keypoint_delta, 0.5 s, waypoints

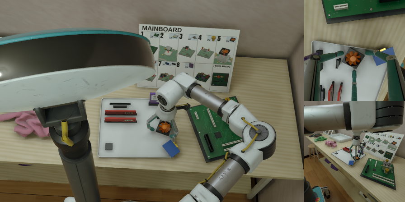R 94 1450 670, 0 100 1, -35 1 -94, 81, tips 0 -47 200, 41 24 200, -41 23 199. Base. Camera 1472, 3 88 48, 100 -3 0

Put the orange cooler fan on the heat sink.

R500502500497500490504500509t500505500i496497500m504498500 B500500500
